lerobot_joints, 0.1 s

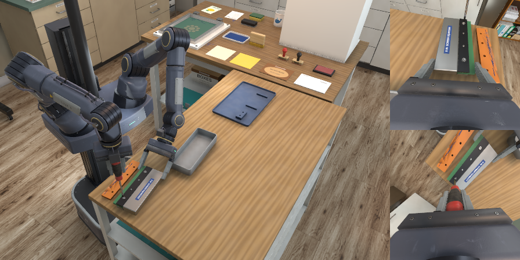R joints 6 31 17 75 -29 80 43, 533 -237 182, 0 -1 -100, 46 89 -1, 29. L joints -11 52 2 104 91 26 32, 503 -81 24, 26 -78 -58, -95 -32 0, 96. Torso joints 507. Camera 1221 -571 996, -53 53 -66, 71 71 1
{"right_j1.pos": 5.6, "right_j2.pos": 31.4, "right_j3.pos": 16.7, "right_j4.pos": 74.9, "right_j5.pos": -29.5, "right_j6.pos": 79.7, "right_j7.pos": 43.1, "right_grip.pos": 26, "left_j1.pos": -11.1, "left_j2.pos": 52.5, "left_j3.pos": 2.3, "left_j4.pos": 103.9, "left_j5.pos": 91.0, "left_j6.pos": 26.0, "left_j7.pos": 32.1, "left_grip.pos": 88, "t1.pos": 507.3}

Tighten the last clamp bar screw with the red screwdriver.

{"right_j1.pos": 8.9, "right_j2.pos": 31.8, "right_j3.pos": 21.8, "right_j4.pos": 75.2, "right_j5.pos": -32.1, "right_j6.pos": 80.3, "right_j7.pos": 14.4, "right_grip.pos": 0, "left_j1.pos": -11.2, "left_j2.pos": 52.5, "left_j3.pos": 2.2, "left_j4.pos": 103.9, "left_j5.pos": 90.8, "left_j6.pos": 25.9, "left_j7.pos": 32.3, "left_grip.pos": 79, "t1.pos": 507.3}
